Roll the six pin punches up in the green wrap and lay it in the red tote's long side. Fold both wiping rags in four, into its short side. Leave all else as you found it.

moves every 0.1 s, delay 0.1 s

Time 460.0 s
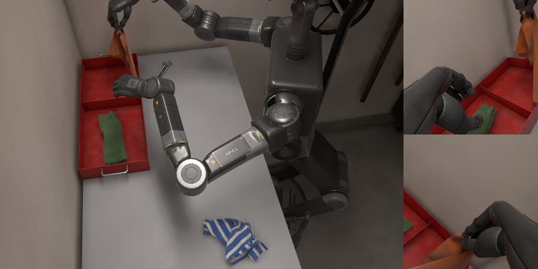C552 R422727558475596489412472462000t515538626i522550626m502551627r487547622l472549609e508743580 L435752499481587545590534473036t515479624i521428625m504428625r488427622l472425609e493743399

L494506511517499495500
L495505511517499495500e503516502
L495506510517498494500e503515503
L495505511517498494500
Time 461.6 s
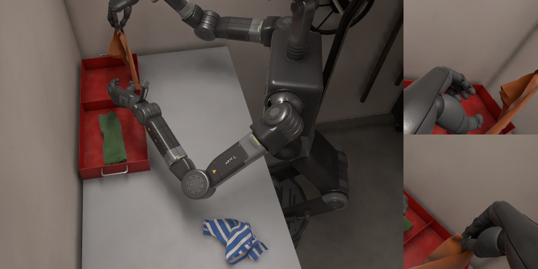C552 R422727558475596489412472462000t516538626i522550626m502551627r487547622l472549609e508742580 L427760517495531595599513501036t515479624i521428625m504428625r488427622l472425609e498770410

hold
hold
hold
hold
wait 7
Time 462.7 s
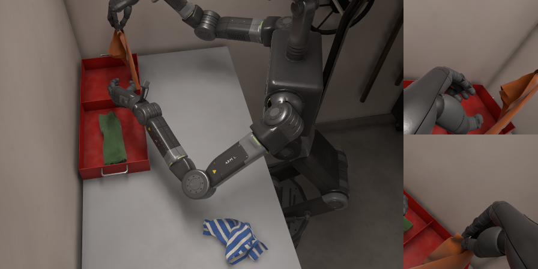C552 R422727558475596489412472462000t516538626i522550626m502551627r487547622l472549609e508742580 L427760517495531595599513501036t515479624i521428625m504428625r488427622l472425609e498770410

hold
hold
hold
hold
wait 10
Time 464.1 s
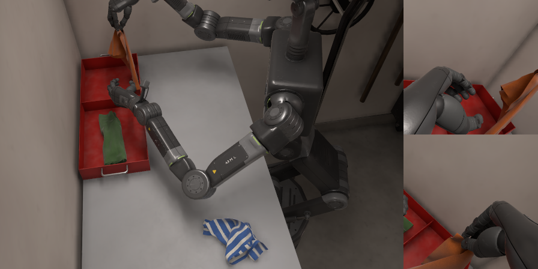C552 R422727558475596489412472462000t516538626i522550626m502551627r487547622l472549609e508742580 L427760517495531595599513501036t515479624i521428625m504428625r488427622l472425609e498770410

hold
hold
hold
hold
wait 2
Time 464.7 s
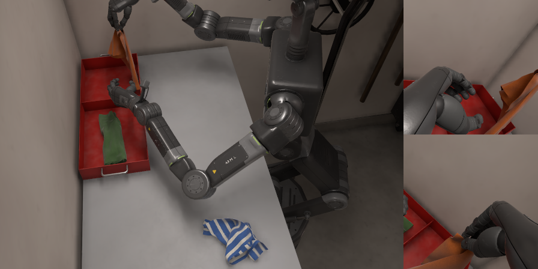C552 R422727558475596489412472462000t516538626i522550626m502551627r487547622l472549609e508742580 L427760517495531595599513501036t515479624i521428625m504428625r488427622l472425609e498770410

hold
hold
hold
hold
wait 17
